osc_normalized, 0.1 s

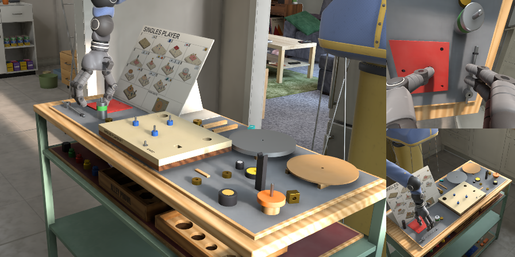R 797 -624 40, 18 0 -98, 98 1 18, 70, tips 0 -49 175, 15 43 175, -15 43 175. Base. Camera 1512 808 500, -60 -73 -33, -78 63 3

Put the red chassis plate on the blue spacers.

[-0.021, 0.003, -0.017, -0.009, 0.066, 0.038, 0.37, 0.000, 0.007, -0.014, 0.000, -0.007, 0.001, 0.000, -0.013, 0.001, 0.000, 0.000, 0.000]
